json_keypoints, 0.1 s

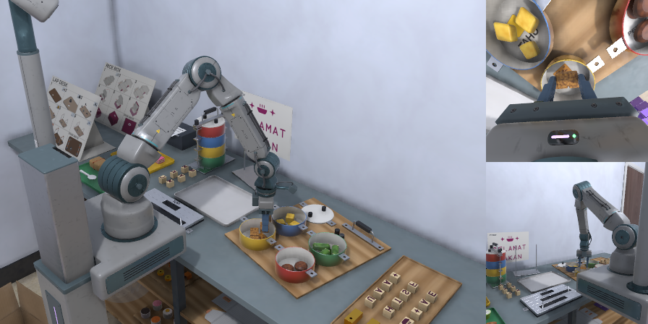R 474 -174 80, 0 0 -100, -75 -66 0, 44. Base. Camera -634 -1107 1091, 64 60 -47, 69 -73 1
{"arm": {"points": [473.7, -174.3, 200.3, 498.1, -152.8, 80.5, 450.3, -195.2, 80.2]}, "base": [0.0, 0.0, 0.000]}

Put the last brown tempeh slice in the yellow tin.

{"arm": {"points": [473.0, -175.3, 173.0, 497.3, -154.0, 53.1, 449.8, -196.0, 52.8]}}
